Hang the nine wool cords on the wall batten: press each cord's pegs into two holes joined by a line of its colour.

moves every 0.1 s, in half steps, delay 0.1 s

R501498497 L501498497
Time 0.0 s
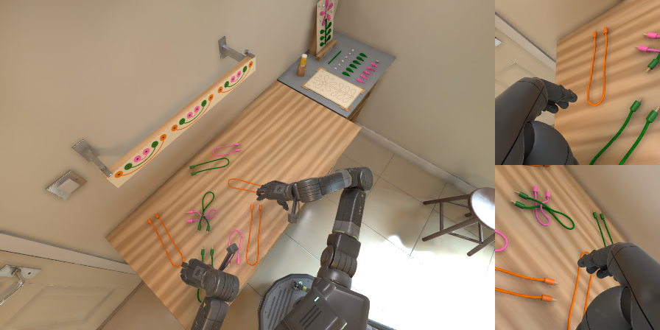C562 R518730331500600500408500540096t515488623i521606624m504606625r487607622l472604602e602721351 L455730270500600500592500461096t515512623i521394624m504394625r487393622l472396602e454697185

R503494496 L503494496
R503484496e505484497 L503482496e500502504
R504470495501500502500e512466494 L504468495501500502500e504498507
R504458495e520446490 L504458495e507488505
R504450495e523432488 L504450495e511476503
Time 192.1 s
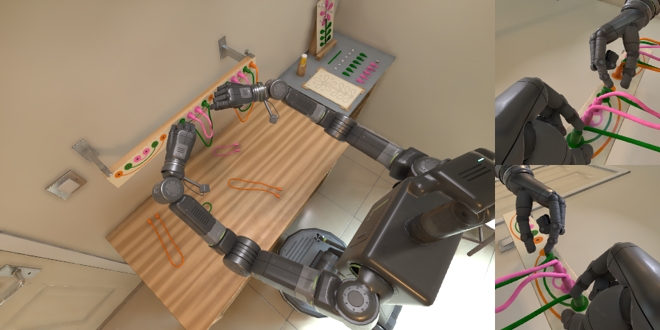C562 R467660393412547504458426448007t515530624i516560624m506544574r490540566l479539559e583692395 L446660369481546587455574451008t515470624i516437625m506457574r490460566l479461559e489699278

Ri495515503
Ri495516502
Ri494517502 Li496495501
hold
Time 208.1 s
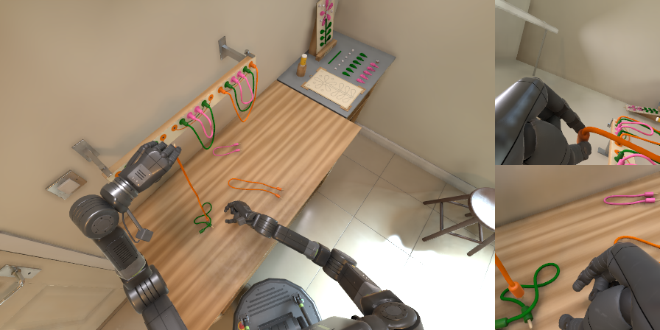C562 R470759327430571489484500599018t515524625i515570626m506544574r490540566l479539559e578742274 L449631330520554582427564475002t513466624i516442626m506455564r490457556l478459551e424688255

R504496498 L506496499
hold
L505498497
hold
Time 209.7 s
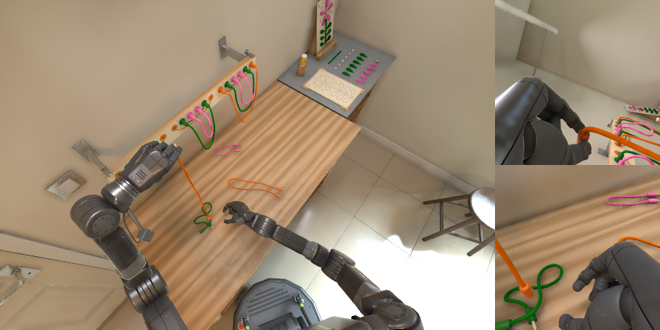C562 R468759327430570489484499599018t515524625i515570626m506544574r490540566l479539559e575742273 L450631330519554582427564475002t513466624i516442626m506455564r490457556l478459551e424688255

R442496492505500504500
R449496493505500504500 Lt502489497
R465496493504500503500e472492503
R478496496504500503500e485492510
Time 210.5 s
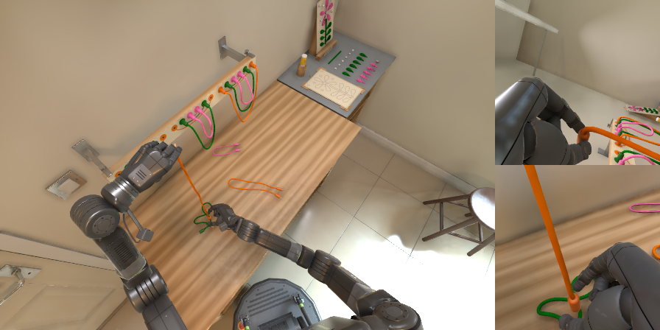C562 R452758325427568492484494599018t515524625i515570626m506544574r490540566l479539559e563740273 L450631330519554582427564475002t513465624i516442626m506455564r490457556l478459551e424688255

hold
R507494501499500503500t500505500i500493500
R512494501
R510496502499500503500t500505500i501493500
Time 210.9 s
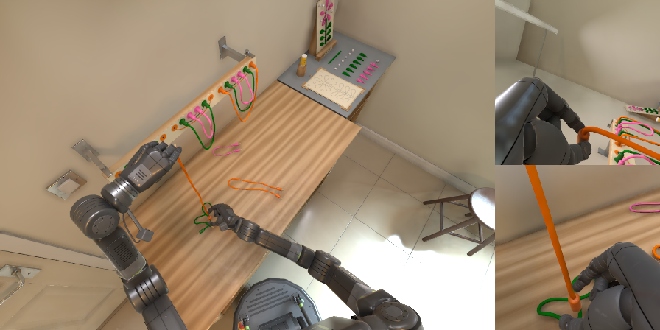C562 R452758325426567492484494599016t515525625i515569626m506544574r490540566l479539559e564740273 L450631330520554582427564475002t513465624i516442626m506455564r490457556l478459551e424688255

Rt500505500i501493500
Rt500504500i501493500
R501498497t500505500i501493500
Rt500505500i501493500
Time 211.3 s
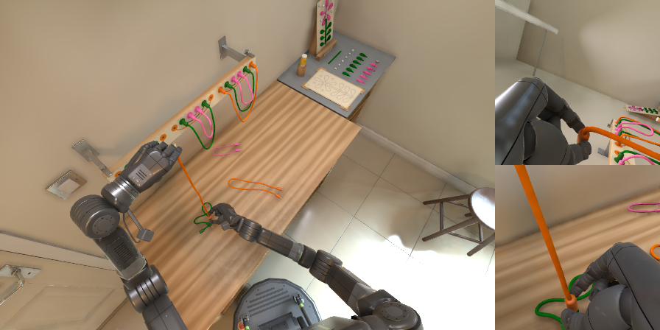C562 R453758325426567492484494599007t515530625i516561626m506544574r490540566l479539559e565740273 L450631330519554582427564475002t513465624i516442626m506455564r490457556l478459551e424688255

Rt500503499i500495498
Rt500508497i501490496m500500498r500500498l500500499
Rt501514495i502486494m500500497r500500497l500500497
Rt502516494i503486494m500500497
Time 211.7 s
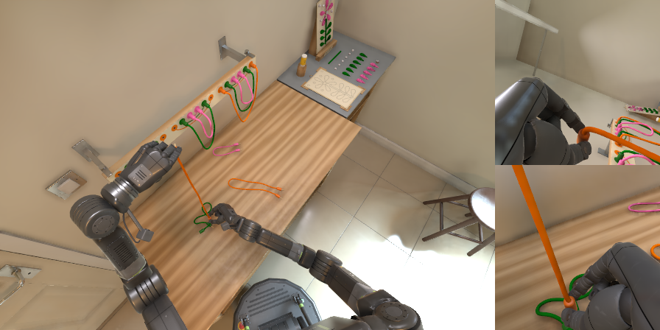C562 R453758325426567492484494599003t515532625i516556626m506544574r490540565l479539559e565740273 L450631330519554582427564475002t513465624i516442626m506455564r490457556l478459551e424688255

Rt502516495i503485495m500500497r500500497
Rm500500497r500500497l501501498
Rm500500497l501501498
Ri501485494m500500497r500500497l501501498
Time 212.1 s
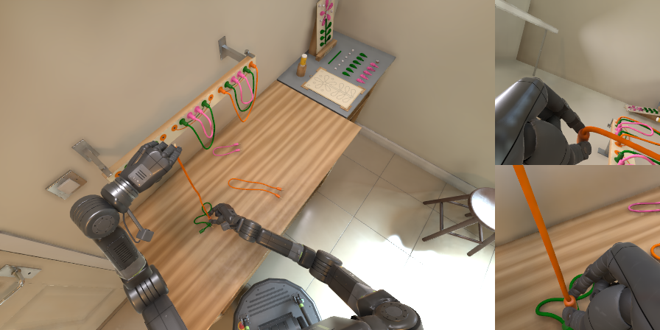C562 R453758325426567492484494599002t515533624i517556626m506544569r490540562l479540556e565740273 L450631330519554582427564475002t513465624i516442626m506455564r490457556l478459551e424688255

Rm500500497l500500498
Rm500500497r500501497l500500498
B500499501
Rt503515496m500500497l500501498 B502492508
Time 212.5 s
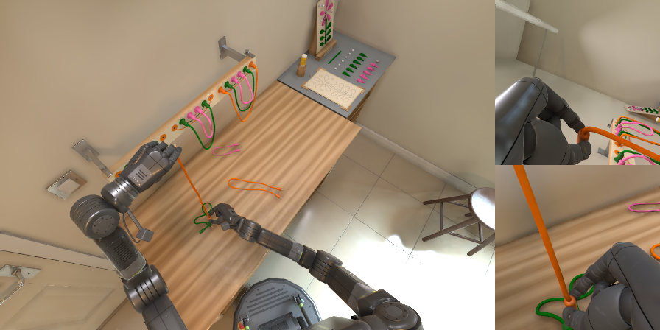C562 R453758325426567492484494599002t515533624i516556626m506544566r490540559l479540553e565740273 L450631330519554582427564475002t513465624i516442626m506455564r490457556l478459551e424688255

B505482520
Rm500501498r499501499 B509470533
B512460543
B515451551
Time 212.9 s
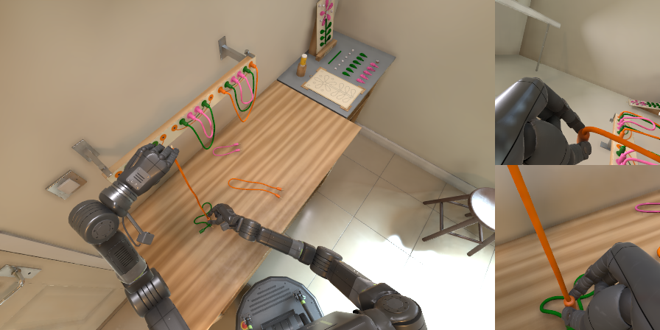C562 R452758324427567488479494598002t515533625i516556626m506544563r490541557l478541552e567740279 L448631329515554583429564471002t513465624i516442626m506455564r490457556l478459551e428688253

Rr500501499 B517444560
B518442564
B520439567
B520439567
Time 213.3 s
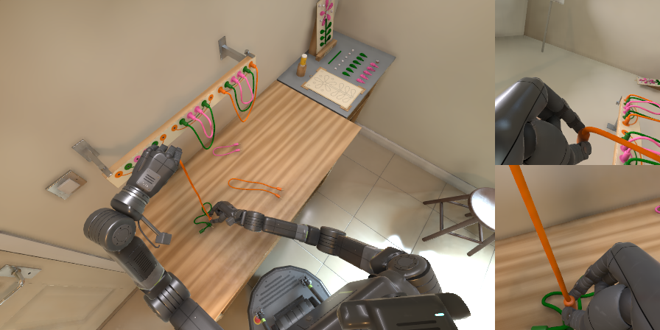C562 R454758325429566475462494592002t515533625i516556626m506545563r490542556l478541551e574740299 L450631329500554584435564459002t513465624i516442626m506455564r490457556l478459551e442688250

B519441565
B517445560
B515452552
B513460544
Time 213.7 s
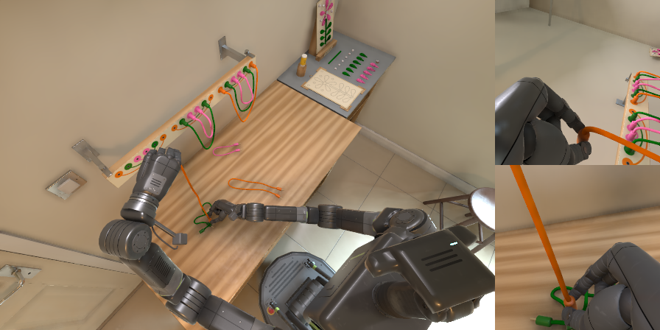C562 R453758324436566462445494583002t515533625i516556626m506545563r490542556l478541551e576740322 L448631328484555582444564447002t513465624i516442626m506455564r490457556l478459551e456688248

B509469534
B505480521
B502492509
hold
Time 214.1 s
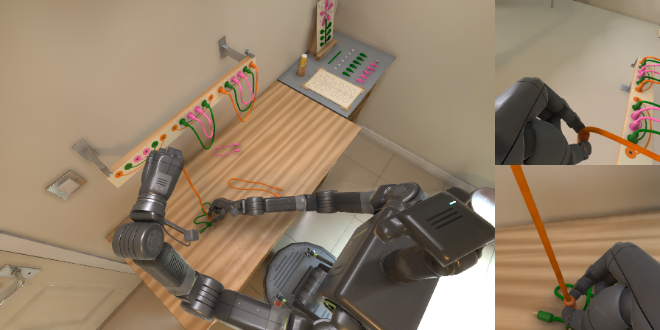C562 R454758325440566455436495577002t515533625i516556626m506545563r490542556l478541551e576740335 L448631328475555580450563441002t513465624i516442626m506455564r490457556l478459551e464688248

hold
hold
hold
hold
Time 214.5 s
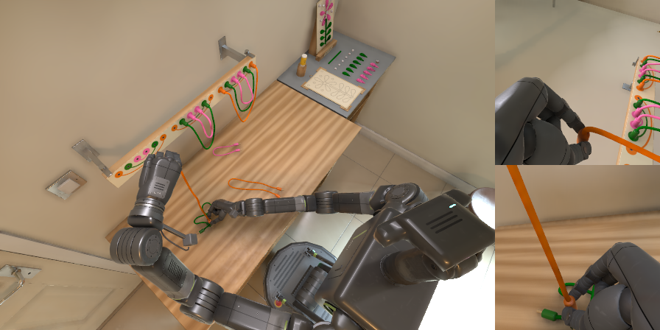C562 R453758323440567455436494577002t515533625i516556626m506545563r490542556l478541551e576740335 L447631325475554580450564441002t513465624i516442626m506455564r490457556l478459551e464688248

hold
hold
hold
hold
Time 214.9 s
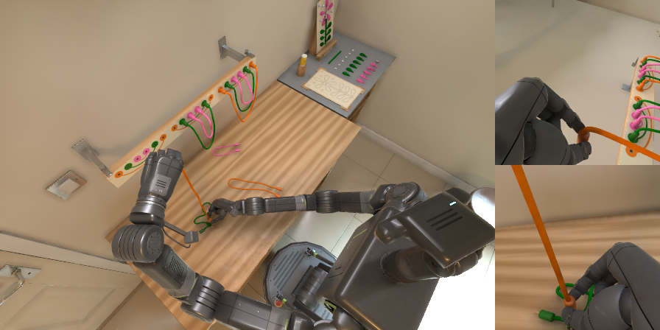C562 R453758324440566455436494577002t515533625i516556626m506545563r490542556l478541551e576740335 L448631326475554580450564441002t513465624i516442626m506455564r490457556l478459551e464688248

hold
hold
hold
hold
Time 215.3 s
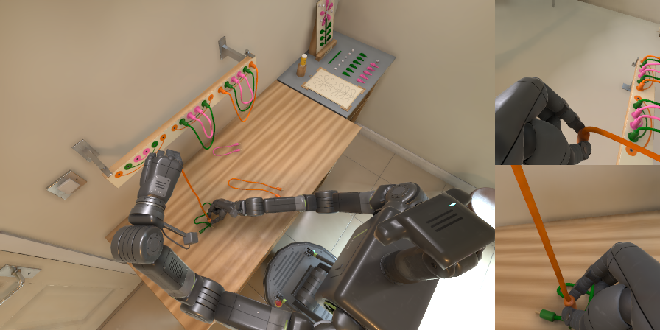C562 R453758323440567455436494577002t515533625i516556626m506545563r490542556l478541551e576740335 L448631326475554580450564441002t513465624i516442626m506455564r490457556l478459551e464688248

hold
hold
hold
R506476512506488499500 L504500507
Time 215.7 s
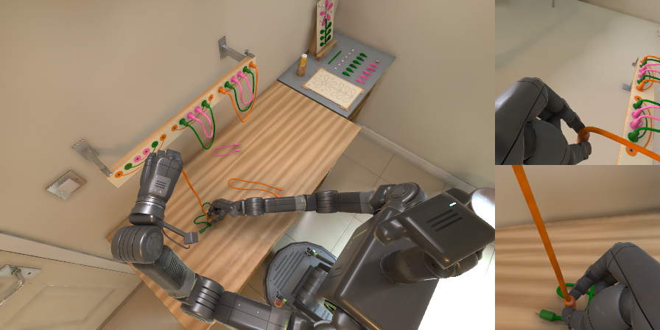C562 R453758323440567455436494577002t515533625i516556626m506545563r490542556l478541551e576740335 L448631326475554580450564441002t513465624i516442626m506455564r490457556l478459551e464688248

R510454528512478498500 L505504513502500499500
R513430547520470499500 L505508522
R516418553521466498500 L503512528502500499500
R517408554523466497500 L503512528504500498500
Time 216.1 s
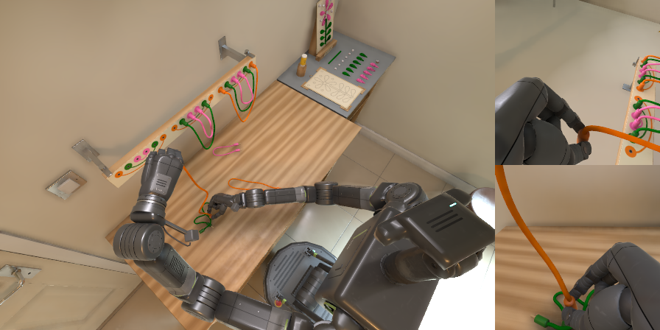C562 R455751328447571453427489568002t515533625i516556626m506545563r490542556l478541551e575735346 L448632328475554580451564442002t513465624i516442626m506455564r490457556l478459551e465689249

R519406553525468496500 L502512526
R519406553527470495500 L502510526504500498500
R519410553529472496500 L504510525
R519408553533474499500e496418558 L505512527501500497500
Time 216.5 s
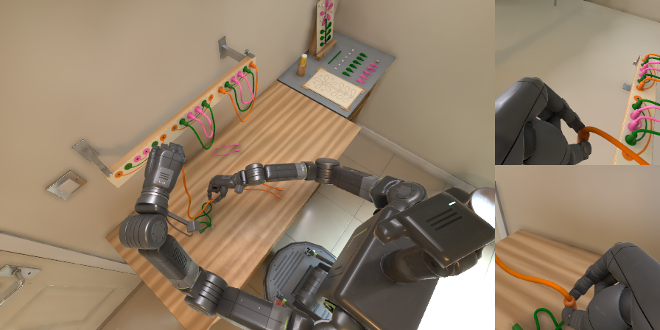C562 R458733339459580456414481547002t515533625i516556626m506545563r490542556l478541551e575720363 L447635334476553582451566443002t513465624i516442626m506455564r490457556l478459551e466691252

R518410552534476500500 L502512526503500496500
R520410551534478505500 L502512526
R520412551535480507500 L502512526504500498500
R521410550535484511500 L502510526
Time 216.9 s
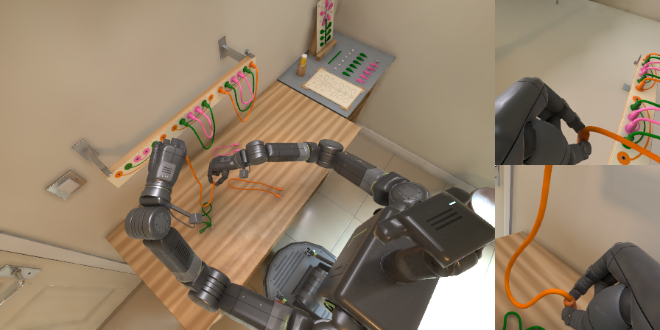C562 R461716351465588470408472526002t515533625i516556626m506545563r490542556l478541551e575705374 L447638340477552582453568444002t513465624i516442626m506455564r490457556l478459551e468693255

R522410552535486516500 L502512526502500499500
R522412552534486518500 L502510526502500499500
R521414550532486519500 L502512526504500498500
R524412551530486523500 L502512526
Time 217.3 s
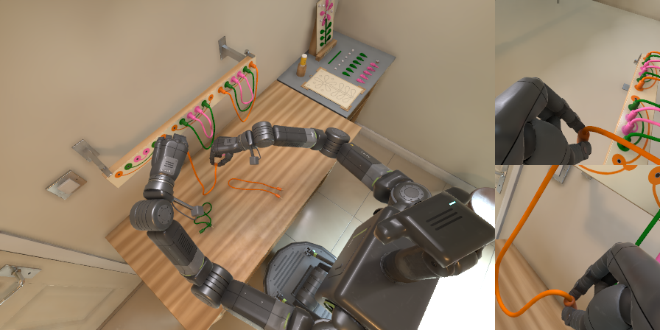C562 R465698362458590487409459508002t515533625i516556626m506545563r490542556l478541551e578696379 L447641345478551583453569445002t513465624i516442626m506455564r490457556l478459551e470694257

R524414551529488526500 L502512526504500498500
R524416551530488527500e532474519 L502510526
R522414552528486528500 L499512525503500496500
R523416553525486527500 L501512524
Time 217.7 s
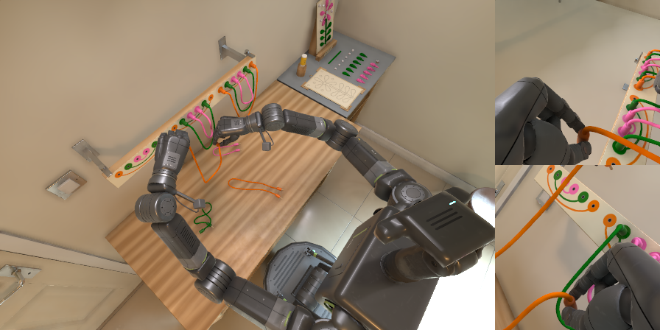C562 R468681373444583501418444489002t515533625i516556626m506545563r490542556l478541551e584690384 L447643351478550584454571446002t513465624i516442626m506455564r490457556l478459551e471696260

R523416553525484530500 L502512526504500498500e503502505
R522416552525484530500 L501510524e501500502
R522418552525484530500 L500510522504500498500e500500500
R519424546523482531500 L499510521e501498502
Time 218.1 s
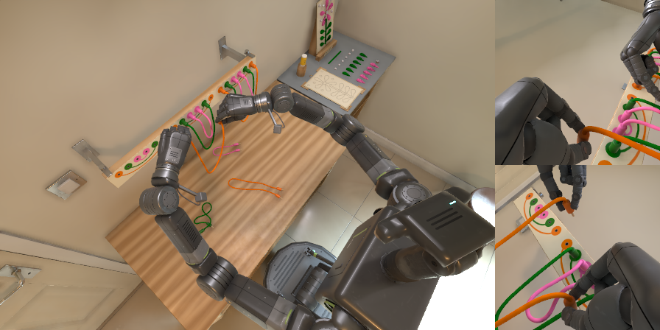C562 R472664385428569507433432471002t515533625i516556626m506545563r490542556l478541551e589687386 L447646357479549585455572448002t513465624i516442626m506455564r490457556l478459551e472696261

R516438539522482529500 L500508518e500498500
R512456528519484524500 L499504512502500499500e496496497
R509470518515488519500 L501502506e496498493
R505482506509492513500 L500500500502500499500
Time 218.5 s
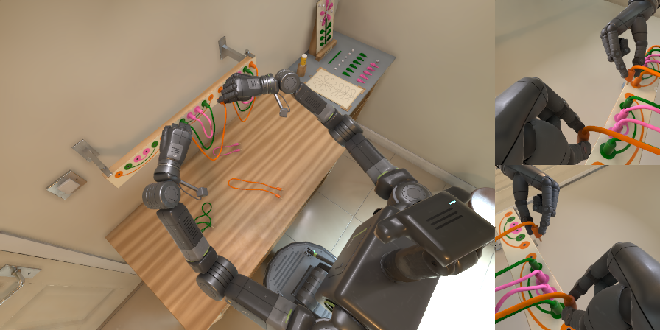C562 R475651393415552507451426454002t515533625i516556626m506545563r490542556l478541551e587687385 L447648361480548586456574449002t513465624i516442626m506455564r490457556l478459551e472696261

hold
R501498497
hold
hold
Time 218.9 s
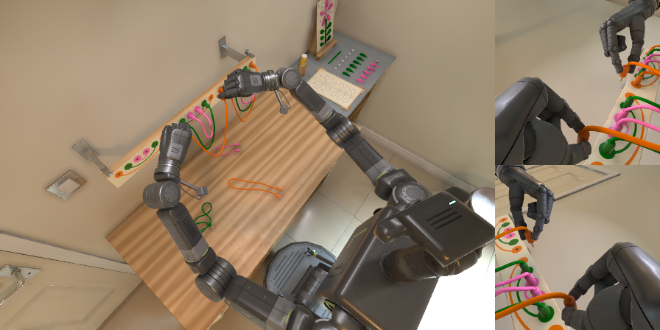C562 R475648395412547506457425449002t515533625i516556626m506545563r490542556l478541551e585688385 L446649361480547586456574449002t513465624i516442626m506455564r490457556l478459551e472696261

hold
hold
R499498494 L500498496
hold
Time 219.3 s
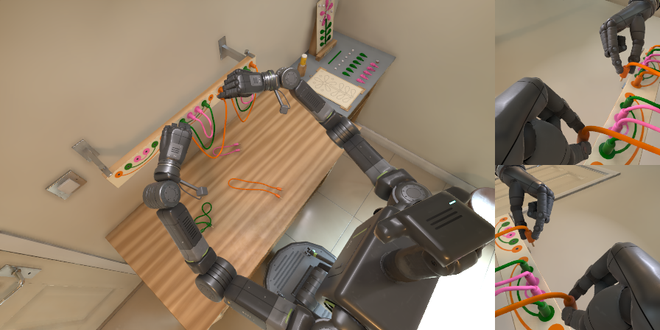C562 R475649395412547506457425449002t515533625i516556626m506545563r490542556l478541551e585688385 L446649361480547586456574449002t513465624i516442626m506455564r490457556l478459551e472696261

hold
hold
hold
hold
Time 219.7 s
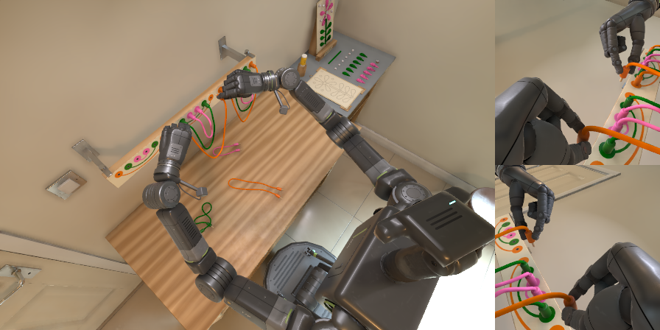C562 R475649394412547506457425449002t515533625i516556626m506545563r490542556l478541551e585688384 L446649361480547586456574449002t513465624i516442626m506455564r490457556l478459551e472696261

hold
hold
hold
R501514497502500499500 L501514497503498501500
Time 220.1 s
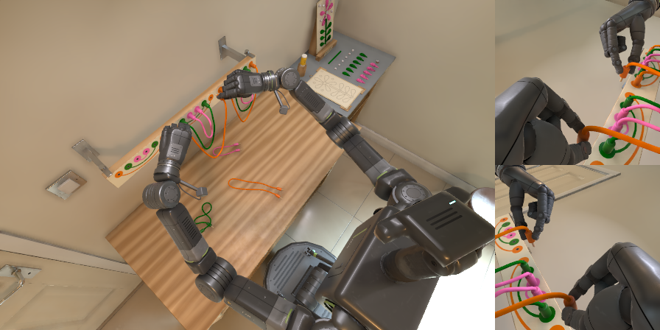C562 R475649394412547506457425449002t515533625i516556626m506545563r490542556l478541551e585688384 L446649361480547586456574449002t513465624i516442626m506455564r490457556l478459551e472696261

R499530498 L499532498504494503500
R495540503501500502500 L493544504505494504500
R488534508502500504500 L488538508505494504500
R484522513 L486524512505494504500
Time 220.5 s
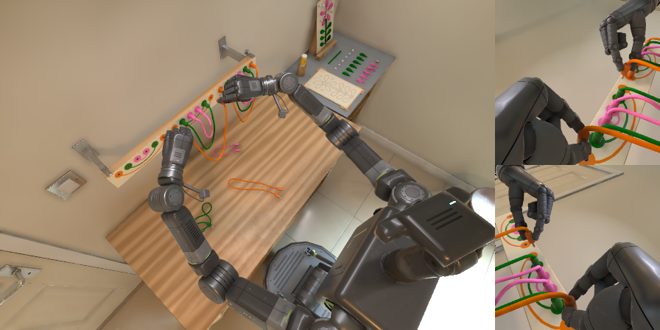C562 R474655395412546506458425449002t515533625i516556626m506545563r490542556l478541551e585692384 L445655362476545586456574449002t513465624i516442626m506455564r490457556l478459551e473701259

R485506510 L488508511
R493498504 L492500506501498502500
R499496498 L498496501501498502500
hold
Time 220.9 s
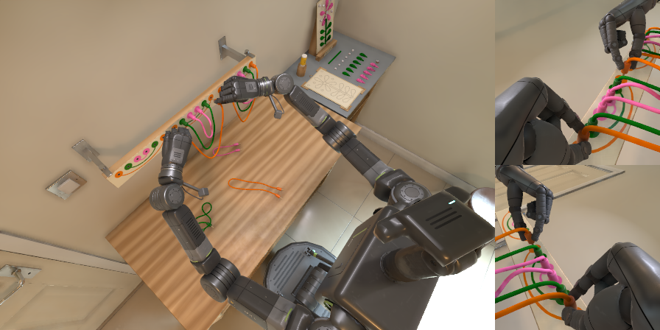C562 R471657397411546506458425448002t515533625i516556626m506545563r490542556l478541551e583693382 L442657364473543586456574449002t513465624i516442626m506455564r490457556l478459551e474702260

L503498496
hold
hold
hold
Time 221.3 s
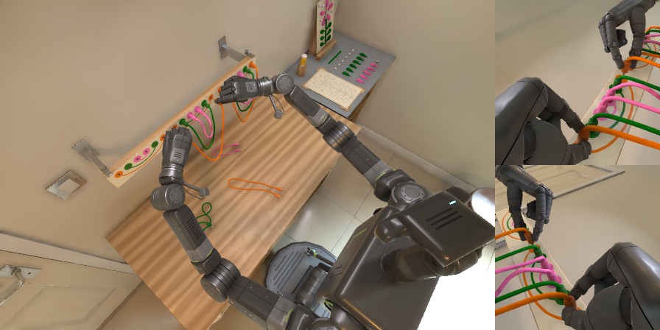C562 R471657397411546506458426448002t515533625i516556626m506545563r490542556l478541551e583693382 L443657364473543586456574449002t513465624i516442626m506455564r490457556l478459551e474703260

R502496499
hold
hold
hold
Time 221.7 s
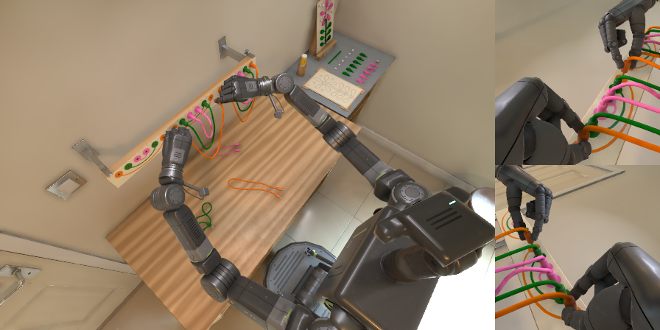C562 R471657397411546506458426448002t515533625i516556626m506545563r490542556l478541551e583693382 L443657364473543586456574449002t513465624i516442626m506455564r490457556l478459551e474703260

Rt501515495
hold
R499498498
R497498499 L499496498
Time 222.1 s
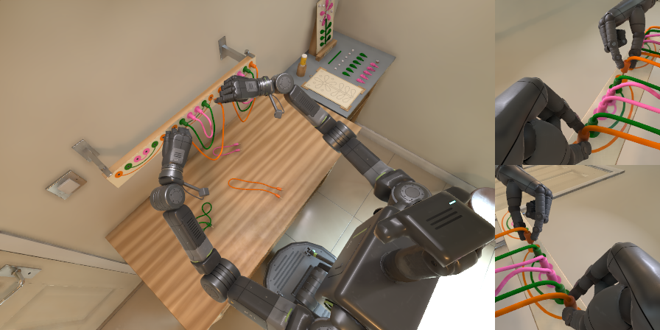C562 R471657397411546506458426448002t515533624i516556626m506545563r490542556l478541551e583693382 L443657364473543586456574449002t513465624i516442626m506455564r490457556l478459551e474703260

R496496500 L496496500
R494496501 L495496503e496490500
R495498503500502500500 L495498503e493488495
R496498502 L496498500e492488493
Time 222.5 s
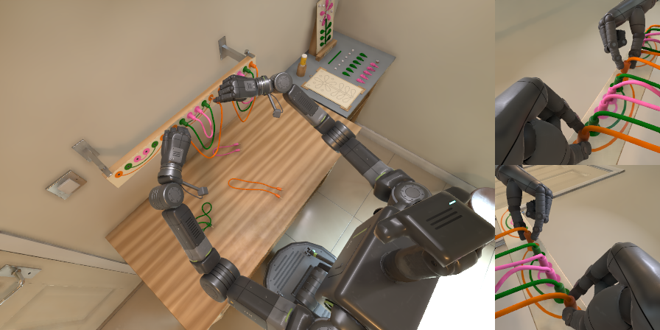C562 R470657398411546506458426448002t515533624i516556626m506545563r490542556l478541551e581692382 L442657365473543586456574449002t513465624i516442626m506455564r490457556l478459551e474702261

R497498499 L497496499e494490497
R499498498 Le497496499
hold
hold
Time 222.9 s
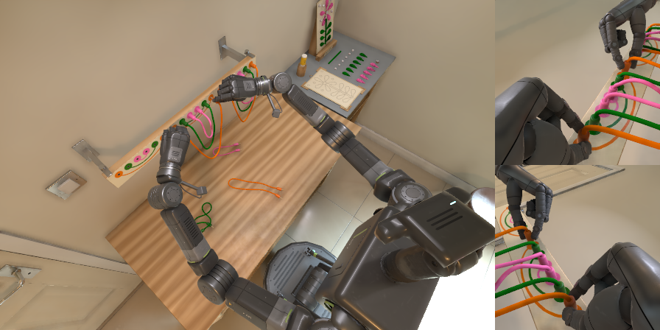C562 R470657399411546507457426449002t515533624i516556626m506545563r490542556l478541551e581692382 L441657365473543586456574449002t514465624i516442626m506455564r490457556l478459551e473700259

hold
hold
hold
R500498500t503522492i504479491 L500500500t501486495i502512496
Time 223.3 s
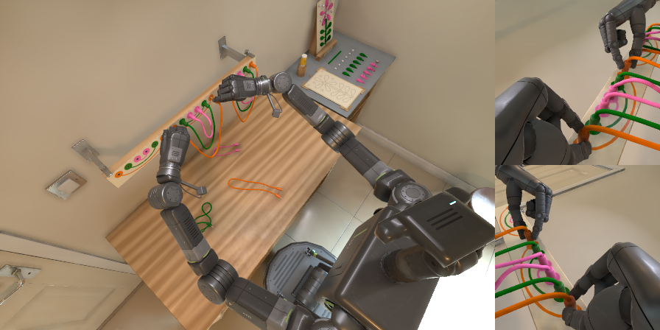C562 R470657399411546507457426449002t515533624i516556626m506545563r490542556l478541551e581692382 L441657365473543586456574449002t514465624i516442626m506455564r490457556l478459551e473700259

R498498501t504527489i505475488r500501500 Lt500485495i502513496
R496498502t503528489i505474488 L498500501m500500499
R495500503 L495500503
R492502506t503527489 L492500506t502485495i503515495
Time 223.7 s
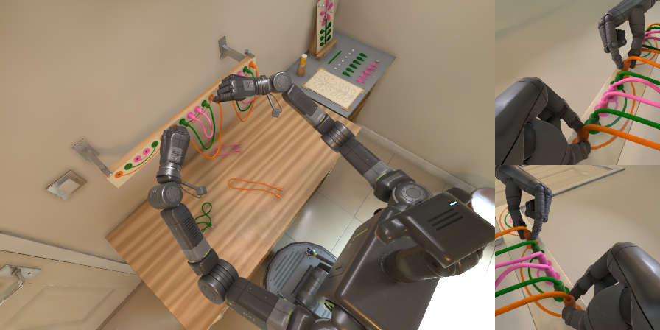C562 R469657399411546507457425449002t515534624i516556626m506545563r490543556l478541551e580691382 L441657365473543586456574449001t513464624i516441626m506455563r490457556l478459551e473700260

R489502510 L488502508t502482494i503518494
R489504513 L487502509t502480492i503520492
R488504511 L488502508t503477491i504522490
L489502506t503475490i505525489
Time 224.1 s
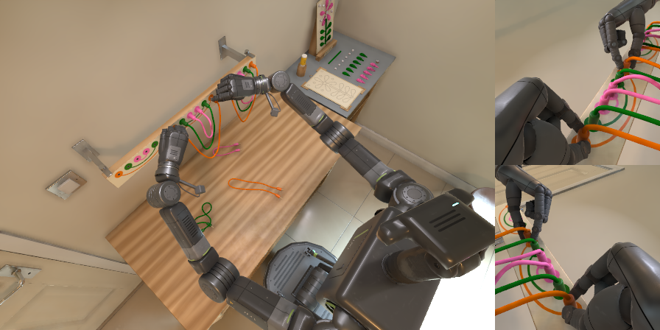C562 R468657400411546506458425449001t516534624i516556626m506545563r490543556l478541551e578691381 L440657366473543586456574450001t513464624i516442626m506455563r490457556l478459551e473699261

L490504507t503473489i505527488
Lt503473488
Lr500499499
Rt501526489i505473487
